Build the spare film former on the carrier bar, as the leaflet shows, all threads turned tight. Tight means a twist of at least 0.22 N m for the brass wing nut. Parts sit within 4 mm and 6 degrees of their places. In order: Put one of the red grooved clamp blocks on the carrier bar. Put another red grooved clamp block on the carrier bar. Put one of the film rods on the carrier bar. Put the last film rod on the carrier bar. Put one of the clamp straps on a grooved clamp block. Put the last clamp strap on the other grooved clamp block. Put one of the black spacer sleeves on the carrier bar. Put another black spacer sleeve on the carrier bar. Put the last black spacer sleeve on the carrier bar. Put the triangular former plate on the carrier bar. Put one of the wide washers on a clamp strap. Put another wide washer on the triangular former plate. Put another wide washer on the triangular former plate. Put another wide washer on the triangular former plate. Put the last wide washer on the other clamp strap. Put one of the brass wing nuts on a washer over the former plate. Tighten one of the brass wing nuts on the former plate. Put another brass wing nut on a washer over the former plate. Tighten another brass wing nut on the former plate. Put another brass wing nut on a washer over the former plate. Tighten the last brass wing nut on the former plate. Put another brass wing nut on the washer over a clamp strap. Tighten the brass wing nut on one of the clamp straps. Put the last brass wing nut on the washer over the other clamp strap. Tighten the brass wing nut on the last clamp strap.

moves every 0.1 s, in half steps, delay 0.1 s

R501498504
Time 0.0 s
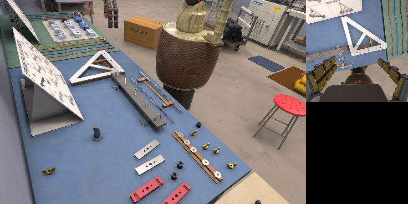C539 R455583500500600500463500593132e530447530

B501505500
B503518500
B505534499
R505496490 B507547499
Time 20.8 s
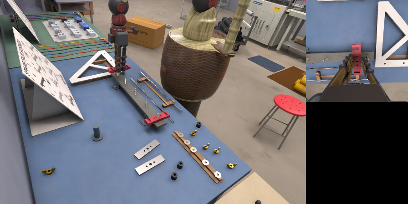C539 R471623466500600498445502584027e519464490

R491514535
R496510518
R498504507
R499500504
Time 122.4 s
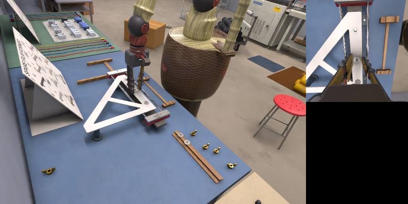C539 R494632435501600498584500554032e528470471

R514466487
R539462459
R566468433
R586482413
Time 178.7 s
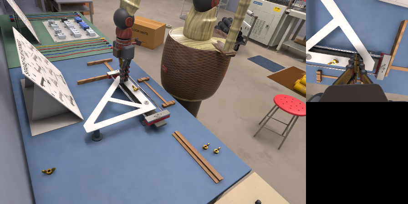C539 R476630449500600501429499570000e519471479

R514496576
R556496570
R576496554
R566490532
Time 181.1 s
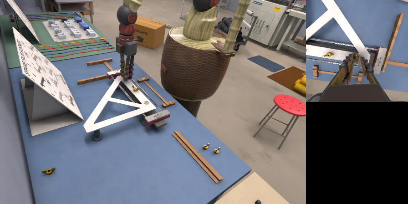C539 R480630456499600500429499571026e522468483

R503504503500570500500
R503498503501578502500
R503496503500566500500
R501496504500558500500
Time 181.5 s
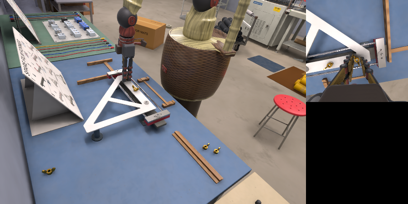C539 R480631456499600501465499594021e521469482

R501496504500556500500
R501496504500554500500
R501496504500554500500
R501496504501554502500
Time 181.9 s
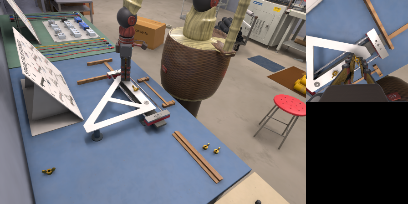C539 R480631456500600501503499600015e521469482

R501496504501556502500
R501496504501556502500
R501496504500556500500
R501496504500554500500
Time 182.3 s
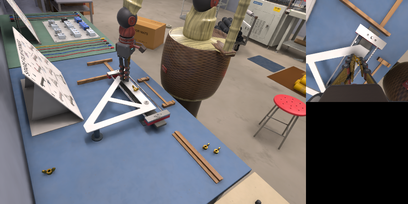C539 R480631456500600501540499592014e521469482

R501496504500554500500
R501496504500556500500
R501496504500554500500
R502496506500542500500
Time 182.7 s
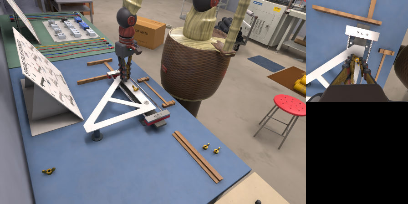C539 R480631456500600501571499570015e521469482

R502496506501530502500
R502496506501522502500
R502496506500520500500
R501496504500498500500
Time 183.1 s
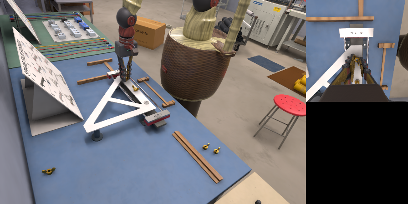C539 R480631456500600501583499555015e521469482

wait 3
R501496502500500500500
R501496502500500500511
hold
hold
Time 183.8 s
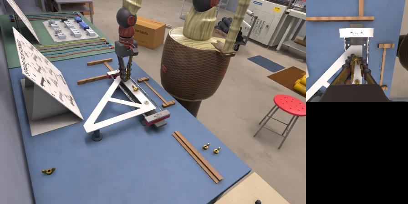C539 R480631456500600501582499557014e521469482

hold
hold
hold
hold
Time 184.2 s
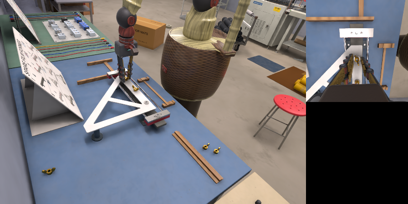C539 R480631456500600501582499557026e521469482

R501482504
R503462501500500500505
R525446481500496500500
R556446455500492500500
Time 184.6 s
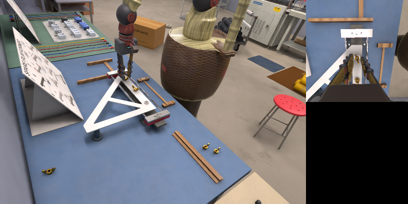C539 R480627456500600501582499557026e523467483

R583460429500484500500
R596478416500474500500
R600492410499462498500
R601496412499454496500
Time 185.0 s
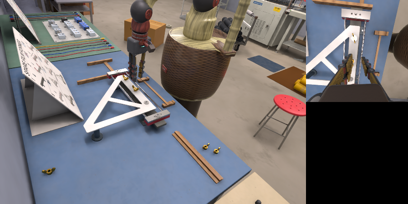C539 R497620441499600502574500568031e535462480

R601496412499450496500
R603498411497448497500
R605498411497446497500
R605498411497446497500
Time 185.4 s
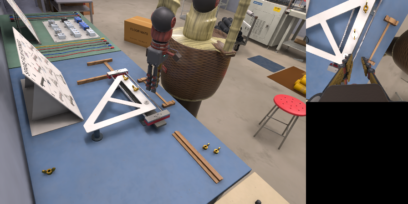C539 R517620422499600502546499589031e544462471

R602498410499446498500
R603500411499448498500
R602498410497448497500
R605498411497446497500
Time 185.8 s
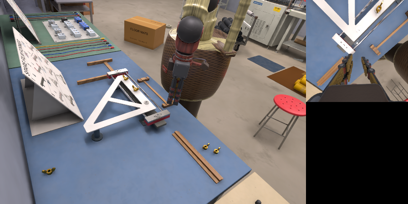C539 R537620404498600502512498599031e554465461

R602496410497446497500
R603498411499448496500
R602502410499448496500
R603512411499448498500
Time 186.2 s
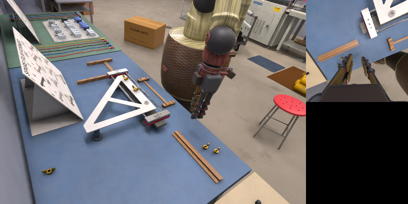C539 R557620385499600501476499597031e564468452

R596532418497452499500
R588554425497460497500
R566572447497472497500
R541578467497484499500
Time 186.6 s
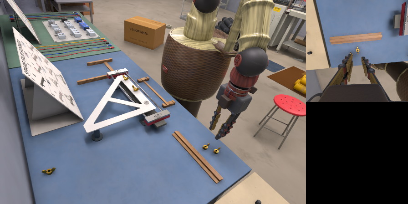C539 R575628369499600501447499585031e574478440

R519566487497492499500
R508546497
R503520501
R501506502
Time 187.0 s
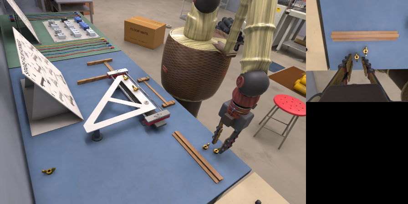C539 R579640365499600501443499582031e577488432

hold
hold
hold
R501510504
R501520504
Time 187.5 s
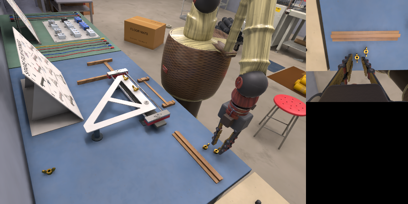C539 R579641365500600500443500582031e577489431

R502528506
R501526502
R501522504
R501514504497500499477
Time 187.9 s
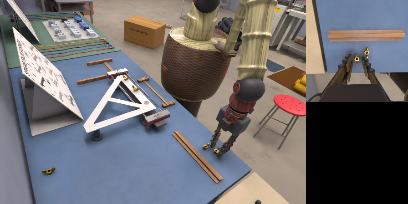C539 R579646365500600500443500582031e577493429

hold
hold
R501498502
hold
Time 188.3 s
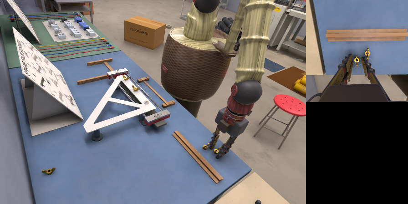C539 R579648366500600499443501582030e577494429

hold
R501496502500500500500
hold
hold
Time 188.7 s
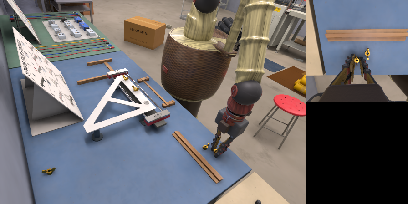C539 R579648366500600499443501582015e577494428

hold
R501492502
R501476502
R498450505500494500500
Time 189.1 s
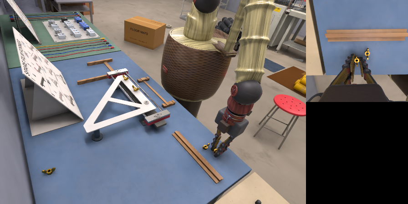C539 R579648366500600499443501582014e577494429

R485418512500472500500
R470396523500448500500
R454402533500426500500
R441424544503414501500
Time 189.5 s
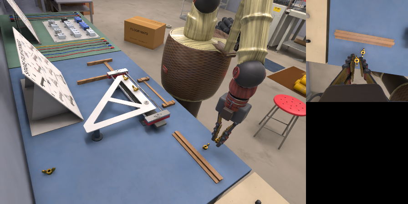C539 R575632368500600498425502566014e575484435

R429452552503406501500
R421468553503404501500
R418482558501404502500
R417490559501404502500
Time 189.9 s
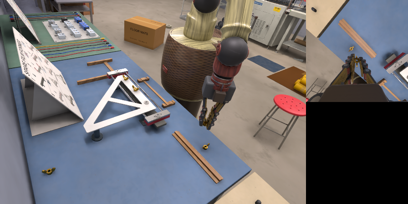C539 R561623378501600499400501508014e568474445

R417494560501404502500
R417496560501404502500
R417498559501404502500
R417498559501404502500
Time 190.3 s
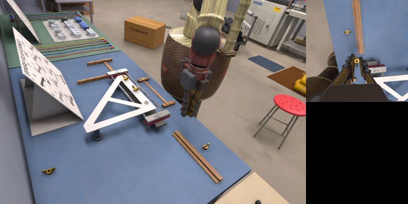C539 R544622389501600499417500445014e559470451

R417498559501404502500
R417498559501406502500
R413500562501406502500
R410502563499410503500
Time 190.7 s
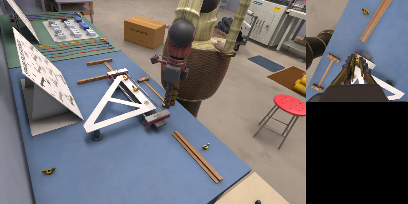C539 R527622401501600500468500405014e550468457

R413508562501428502500
R424514556501450502500
R445518538501474502500
R468520524501490502500
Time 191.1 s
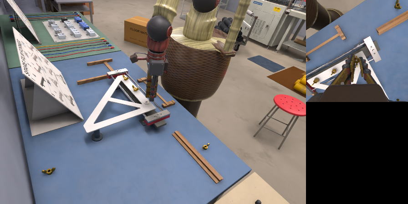C539 R510625412501600499513499401014e541468462

R489512510
hold
hold
hold
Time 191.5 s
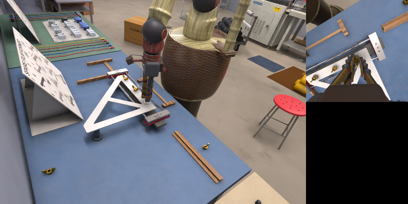C539 R508627414500600500515500401014e538470462

R499498504
hold
hold
R501498502
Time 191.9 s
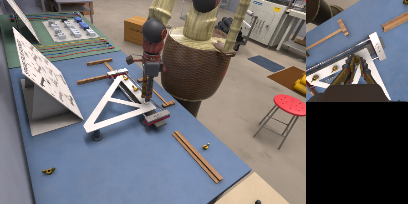C539 R508627414500600500515500401014e538470462

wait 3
R499502503499498503500
R499506503
R501510502
R501508502500508500500
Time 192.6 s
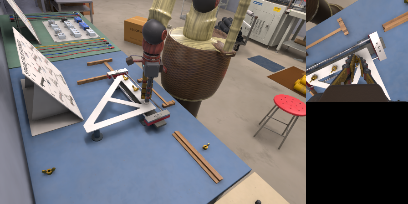C539 R507628414499600500516500401014e538471461

R501504504500546500500
R499500504498590501500
R499496504499614503500
R502496506501620502500
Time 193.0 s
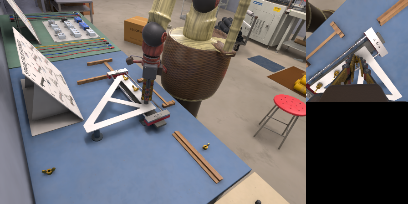C539 R507630414499600500485499401014e537472460

R501496504500620500500
R501498504500620500500
R501496504500620500500
R503496503500620500500
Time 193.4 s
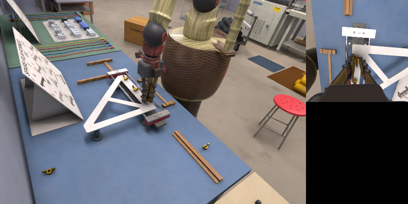C539 R507630414499600500417499444014e538472460

R503496503500620500500
R503496503500614500500
R501494504500574500500
R501490502500532500500
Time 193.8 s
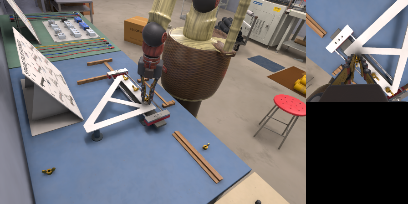C539 R508630414500600501403499523014e538472460

hold
hold
hold
hold
hold
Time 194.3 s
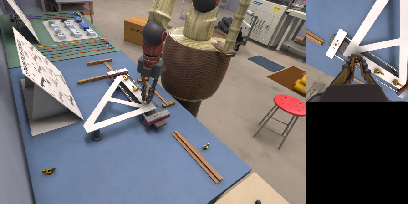C539 R508629414500600501407500536014e538471461

hold
R503494503
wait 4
R501494502
hold
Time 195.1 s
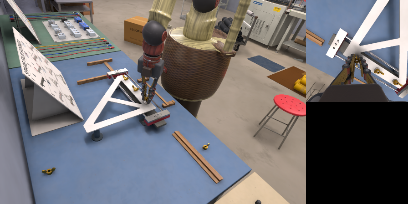C539 R508629414500600501407500536014e538471461

R501494502
hold
hold
R501496502500468500500
R501494502500434500500
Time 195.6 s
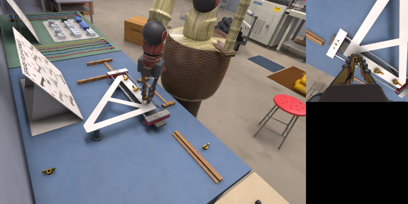C539 R508629414500600501407500536014e538471461

R501494502500416500500
R501494502500414500500
R501494502500414500500
R501494502498414501500
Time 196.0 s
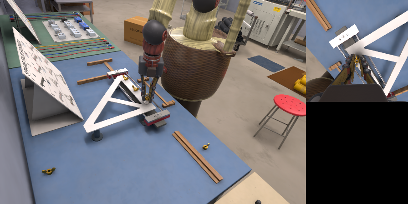C539 R508628414499600501401499486014e538471461

R501496502497414499500
R501496502499416498500
R501496502500416500500
R501494502500414500500
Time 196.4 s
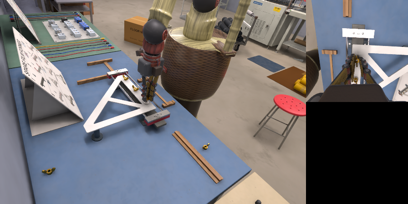C539 R507628414499600500426500433014e538470461

R503494501500414500500
R501494502500414500500
R501496502498414501500
R501496502498420501500
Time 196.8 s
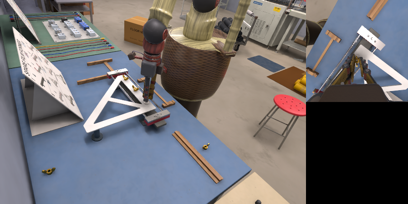C539 R507627414499600500477500403014e538470461

R501494502500448500500
R501494502500478500500
hold
hold
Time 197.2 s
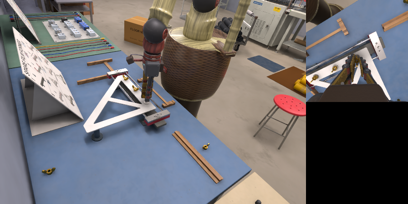C539 R507627414499600499515500401014e539470462

R501502502
R501508502499500498500
R501512504
R501510504500508500500
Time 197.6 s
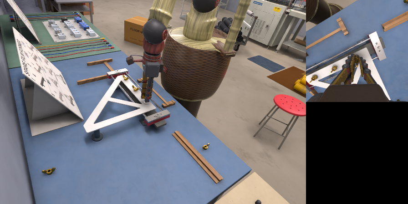C539 R507628414499600499515499401014e538470461

R501504504500546500500
R501498504500590500500
R499496504500614500500
R500496506501620502500
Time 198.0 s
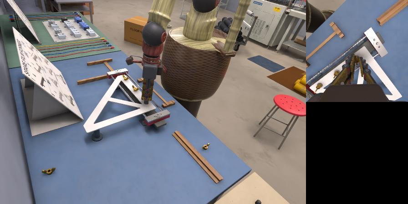C539 R507630414500600499485499401014e537471460

R502498506501620502500
R501498504501620502500
R501498504500620500500
R501496504500620500500
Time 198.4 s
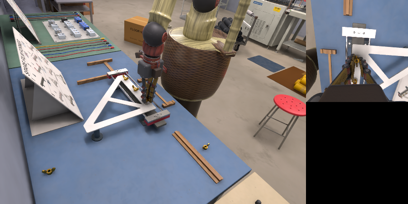C539 R507630414499600500417499444014e538471460

R504496505500620500500
R503494503500612500500
R503492503500574500500
R501490502500532500500
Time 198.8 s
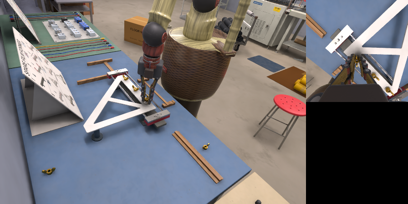C539 R508630414499600501403499523014e538472460

hold
hold
hold
R501494504
hold
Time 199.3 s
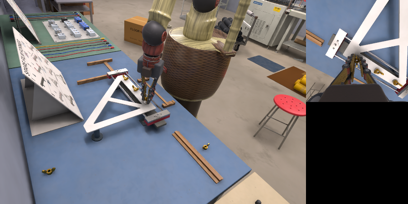C539 R507629414500600501407499536014e538471460

hold
R501496502
hold
hold
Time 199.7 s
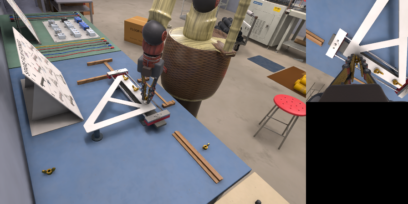C539 R507629414500600501407499536014e538471461

hold
R501496504500468500500
R501494502500434500500
R501494502500416500500
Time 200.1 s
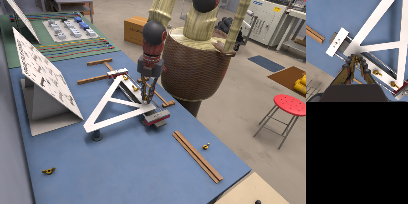C539 R507629415500600501403499523014e538471461

R503494501498414501500
R503496501498414501500
R501494502500414500500
R501494502500416500500
